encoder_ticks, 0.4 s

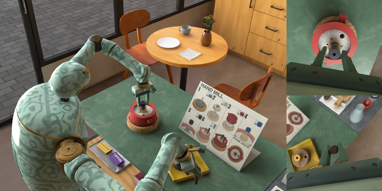R joints 107 64 -88 113 -143 95 33, 579 -339 990, 54 -12 -83, -20 -98 1, 21. L joints 132 43 -133 102 129 -77 171, 523 264 906, 2 0 -100, -97 -22 -2, 42. Torso joints 241. Base. Camera 115 -1107 2034, 23 77 -60, 96 -29 0
3270,2781,1049,3332,419,3127,2424,21,3554,2539,534,3208,3517,1176,3998,42,241,0,0,2048

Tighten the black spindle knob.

3270,2780,1049,3331,419,3127,2424,0,3552,2537,534,3206,3518,1175,3997,2,241,0,0,2048
